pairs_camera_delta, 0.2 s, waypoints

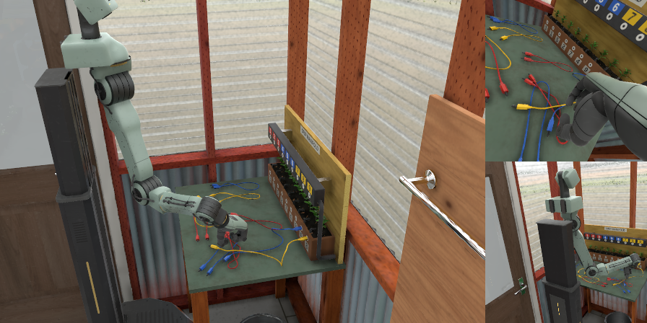R -47 313 1695, -7 85 52, 77 -29 57, 10, tips 22 35 128, 24 77 131, 8 52 89, -13 48 79. Base. Camera 1121, -2 -89 -45

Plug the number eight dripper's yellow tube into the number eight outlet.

position x=-15 y=+2 z=+1 rotation rx=-0.6 ry=-4.2 rz=-3.8 grip=+1 thumb thumb_x=+0 thumb_y=+0 thumb_z=+0 index index_x=+0 index_y=+0 index_z=+0 middle middle_x=+0 middle_y=+0 middle_z=+0 ring ring_x=+0 ring_y=+0 ring_z=+0 | base forward=+0 left=+0 turn_left=+0.0
